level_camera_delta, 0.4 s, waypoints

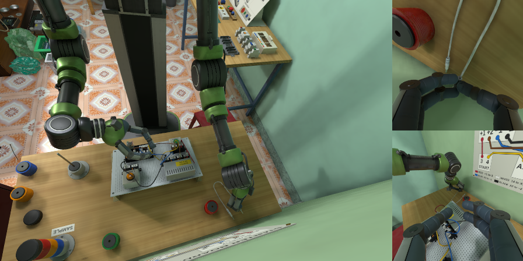R -80 555 246, 89 34 -31, -33 0 -94, 16, tips 0 -17 145, 12 16 146, -12 16 147. L 271 755 112, 10 89 -44, 73 24 64, 0, tips 0 8 130, 12 -8 132, -12 -4 130. Base. Camera 801, 12 86 51, 99 -13 0

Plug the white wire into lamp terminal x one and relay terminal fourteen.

R500500500500500500499t500499500i500500500m500500500 L500402501483492524501t500496498i500506497m500500500 B500500500
